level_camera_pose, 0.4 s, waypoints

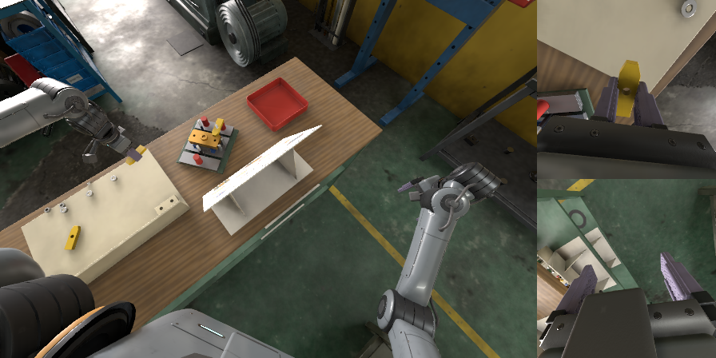R 475 651 168, 0 100 0, 36 0 -93, 94. L -497 666 354, 0 100 0, -86 0 51, 26. Base. Camera 777, 0 93 36, 100 0 0
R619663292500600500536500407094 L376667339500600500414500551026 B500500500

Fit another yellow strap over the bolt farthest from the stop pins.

L403661363500600501406500535000
